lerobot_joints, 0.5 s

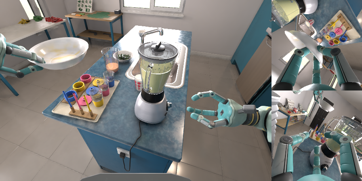R joints 5 48 5 117 151 -74 50, 393 -203 293, 21 98 0, 98 -21 0, 50, tips 0 -33 147, 29 16 146, -29 17 147. L joints 76 73 -36 124 127 -98 47, 454 296 430, 60 -41 -69, -56 40 -72, 0, tips 0 8 146, 4 -6 145, -6 -5 146. Torso joints 504. Base. Head 0 43. Camera 107 -2 644, 73 0 -68, 0 -100 0
{"right_j1.pos": 4.6, "right_j2.pos": 48.4, "right_j3.pos": 5.1, "right_j4.pos": 117.1, "right_j5.pos": 150.9, "right_j6.pos": -73.9, "right_j7.pos": 49.5, "right_grip.pos": 35, "right_thumb_x.pos": 0.0, "right_thumb_y.pos": -32.8, "right_thumb_z.pos": 146.6, "right_index_x.pos": 28.6, "right_index_y.pos": 16.4, "right_index_z.pos": 146.5, "right_middle_x.pos": -28.9, "right_middle_y.pos": 16.9, "right_middle_z.pos": 146.6, "left_j1.pos": 76.4, "left_j2.pos": 73.3, "left_j3.pos": -36.0, "left_j4.pos": 124.0, "left_j5.pos": 126.6, "left_j6.pos": -97.7, "left_j7.pos": 46.8, "left_grip.pos": 0, "left_thumb_x.pos": 0.0, "left_thumb_y.pos": 7.6, "left_thumb_z.pos": 145.7, "left_index_x.pos": 4.0, "left_index_y.pos": -5.8, "left_index_z.pos": 145.1, "left_middle_x.pos": -5.5, "left_middle_y.pos": -4.8, "left_middle_z.pos": 146.0, "t1.pos": 503.8, "forward.pos": 0.0, "left.pos": 0.0, "turn_left.pos": 0.0, "pan.pos": 0.0, "tilt.pos": 43.0}

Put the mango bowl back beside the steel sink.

{"right_j1.pos": 4.7, "right_j2.pos": 48.4, "right_j3.pos": 5.0, "right_j4.pos": 117.0, "right_j5.pos": 150.8, "right_j6.pos": -73.9, "right_j7.pos": 49.6, "right_grip.pos": 35, "right_thumb_x.pos": 0.0, "right_thumb_y.pos": -33.5, "right_thumb_z.pos": 146.4, "right_index_x.pos": 29.2, "right_index_y.pos": 17.0, "right_index_z.pos": 146.7, "right_middle_x.pos": -29.0, "right_middle_y.pos": 17.1, "right_middle_z.pos": 146.1, "left_j1.pos": 76.0, "left_j2.pos": 73.6, "left_j3.pos": -35.6, "left_j4.pos": 124.0, "left_j5.pos": 126.2, "left_j6.pos": -97.0, "left_j7.pos": 46.3, "left_grip.pos": 36, "left_thumb_x.pos": -4.0, "left_thumb_y.pos": -31.3, "left_thumb_z.pos": 110.7, "left_index_x.pos": -23.0, "left_index_y.pos": 21.2, "left_index_z.pos": 113.1, "left_middle_x.pos": 29.5, "left_middle_y.pos": 25.3, "left_middle_z.pos": 100.0, "t1.pos": 503.9, "forward.pos": 9.4, "left.pos": 127.3, "turn_left.pos": -7.4, "pan.pos": 0.1, "tilt.pos": 43.0}
